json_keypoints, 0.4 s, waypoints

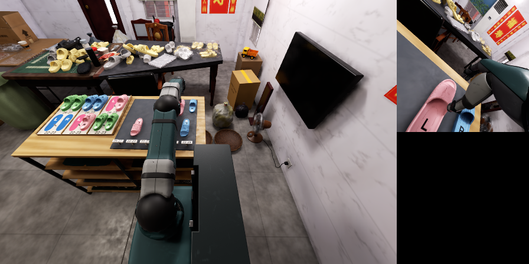R 72 -800 94, 0 -9 -100, 0 -100 9, 76, tips 15 1 125, 21 92 126, 4 93 125. Base. Head -90 50. Camera -60 96 746, 0 -64 -77, -100 0 0
{"arm": {"points": [72.2, -789.4, 213.7, 72.2, -752.0, 89.9, 72.0, -848.0, 98.4], "thumb": [15.1, 0.9, 124.6], "index": [21.4, 92.1, 125.6], "middle": [4.2, 92.7, 125.2]}, "base": [0.0, 0.0, 0.000], "head": [-1.570, 0.872]}

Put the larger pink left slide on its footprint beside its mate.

{"arm": {"points": [82.5, -787.5, 197.2, 82.6, -749.8, 73.4, 82.7, -846.2, 81.9], "thumb": [15.2, 1.0, 124.6], "index": [21.4, 92.8, 125.7], "middle": [4.2, 93.0, 125.8]}, "base": [-0.3, 0.0, 0.000]}
